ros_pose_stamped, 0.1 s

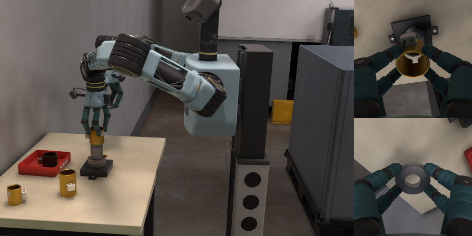R 408 -112 1033, 0 0 -100, 68 73 0, 29, tips 19 -23 131, 19 23 130, -19 25 130, -19 -25 130. L 418 89 999, 0 0 -100, -27 -96 0, 25, tips 20 19 129, 19 -21 130, -19 -23 130, -19 22 131. Base. Camera 178 1471 1450, -2 -96 -28, -100 1 3
right_pose: {position: {x: 0.4081, y: -0.1123, z: 1.0327}, orientation: {x: 0.364, y: 0.931, z: 0.001, w: 0.002}}
right_gripper: {position: 0.0292}
right_thumb: {thumb_x: 0.0188, thumb_y: -0.0228, thumb_z: 0.1306}
right_index: {index_x: 0.0186, index_y: 0.0226, index_z: 0.1304}
right_middle: {middle_x: -0.0186, middle_y: 0.0248, middle_z: 0.1305}
right_ring: {ring_x: -0.0186, ring_y: -0.0251, ring_z: 0.1305}
left_pose: {position: {x: 0.4181, y: 0.0892, z: 0.9993}, orientation: {x: -0.991, y: 0.136, z: 0.001, w: 0.002}}
left_gripper: {position: 0.0246}
left_thumb: {thumb_x: 0.0199, thumb_y: 0.0195, thumb_z: 0.1292}
left_index: {index_x: 0.0186, index_y: -0.0213, index_z: 0.1300}
left_middle: {middle_x: -0.0186, middle_y: -0.0228, middle_z: 0.1305}
left_ring: {ring_x: -0.0186, ring_y: 0.0223, ring_z: 0.1305}
base: {forward: 0.0000, left: 0.0000, turn_left: 0.000}

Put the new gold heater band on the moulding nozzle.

right_pose: {position: {x: 0.4081, y: -0.1124, z: 1.0332}, orientation: {x: 0.364, y: 0.931, z: 0.001, w: 0.002}}
right_gripper: {position: 0.0142}
right_thumb: {thumb_x: 0.0177, thumb_y: 0.0042, thumb_z: 0.1201}
right_index: {index_x: 0.0226, index_y: -0.0204, index_z: 0.1024}
right_middle: {middle_x: -0.0146, middle_y: -0.0192, middle_z: 0.1035}
right_ring: {ring_x: -0.0146, ring_y: 0.0179, ring_z: 0.1045}
left_pose: {position: {x: 0.4181, y: 0.0893, z: 0.9918}, orientation: {x: -0.991, y: 0.136, z: 0.001, w: 0.001}}
left_gripper: {position: 0.0100}
left_thumb: {thumb_x: 0.0181, thumb_y: -0.0068, thumb_z: 0.1171}
left_index: {index_x: 0.0206, index_y: 0.0206, index_z: 0.1030}
left_middle: {middle_x: -0.0166, middle_y: 0.0212, middle_z: 0.1025}
left_ring: {ring_x: -0.0166, ring_y: -0.0208, ring_z: 0.1025}
base: {forward: -0.0001, left: 0.0000, turn_left: 0.000}
